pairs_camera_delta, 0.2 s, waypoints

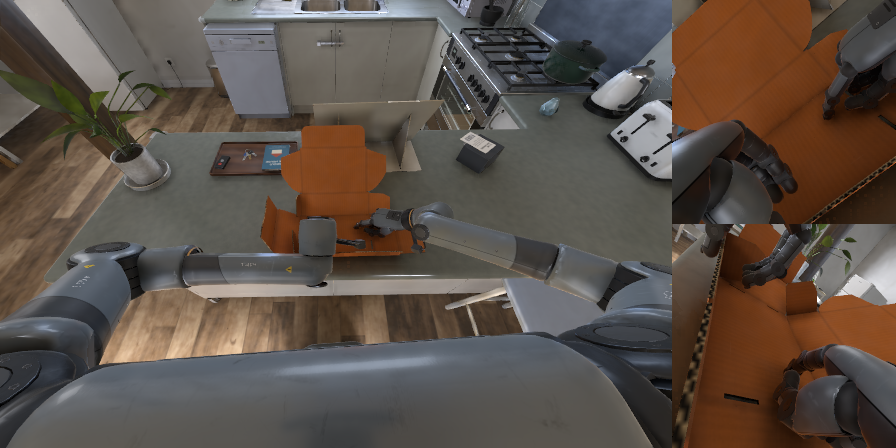R 129 32 758, -19 45 87, -87 -49 7, 0, tips 35 77 94, 30 110 120, 6 40 65, -13 37 59. L -21 62 659, 1 63 78, 3 78 -63, 35, tips 17 -9 124, 25 -61 125, 6 -62 125, -14 -60 121. Base. Head -4 57. Camera 651, 0 -54 -84

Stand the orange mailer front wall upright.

R: position x=+3 y=+7 z=+8 rotation rx=-1.0 ry=+2.0 rz=-1.1 thumb thumb_x=+0 thumb_y=+0 thumb_z=+0 index index_x=-1 index_y=-13 index_z=+4 middle middle_x=+0 middle_y=+0 middle_z=+1 ring ring_x=+0 ring_y=+0 ring_z=+0 | L: position x=+0 y=+2 z=+0 rotation rx=+0.6 ry=+0.0 rz=+0.0 grip=-5 thumb thumb_x=+0 thumb_y=+0 thumb_z=+0 index index_x=-1 index_y=+6 index_z=+0 middle middle_x=+0 middle_y=+5 middle_z=+0 ring ring_x=+1 ring_y=+6 ring_z=+0 | base forward=+0 left=+0 turn_left=-0.1 | head pan=+0.2 tilt=+0.0
